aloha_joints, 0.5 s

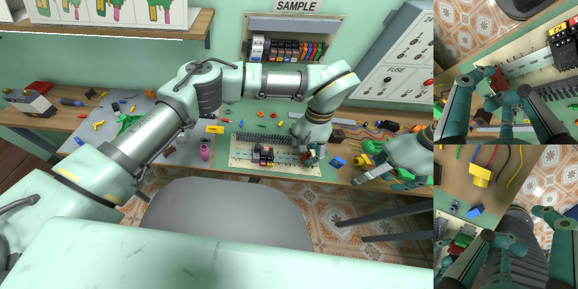R joints 107 84 -99 130 -123 117 7, 325 -402 80, 0 0 -100, -100 1 0, 78, tips 0 25 105, 50 29 147, -50 29 147. L joints 90 -18 -89 72 -115 99 150, 394 -239 49, -10 -16 -98, -3 99 -15, 45, tips 0 -27 106, 29 -13 150, -30 -13 150. Torso joints 251. Base. Head 7 55. Camera 97 5 476, 57 7 -82, 12 -99 0
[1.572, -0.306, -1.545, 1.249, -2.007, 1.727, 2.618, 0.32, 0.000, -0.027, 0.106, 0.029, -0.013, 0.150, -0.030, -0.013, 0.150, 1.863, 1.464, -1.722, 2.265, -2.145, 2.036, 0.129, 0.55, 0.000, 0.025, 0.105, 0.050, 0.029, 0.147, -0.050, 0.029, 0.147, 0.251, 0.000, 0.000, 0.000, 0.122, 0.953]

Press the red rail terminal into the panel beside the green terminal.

[1.559, -0.307, -1.552, 1.233, -2.002, 1.721, 2.595, 0.21, 0.000, -0.027, 0.105, 0.014, -0.010, 0.146, -0.015, -0.010, 0.147, 1.863, 1.464, -1.722, 2.265, -2.145, 2.035, 0.129, 0.55, 0.000, 0.026, 0.108, 0.050, 0.028, 0.147, -0.050, 0.029, 0.147, 0.251, 0.000, 0.000, 0.000, 0.122, 0.953]
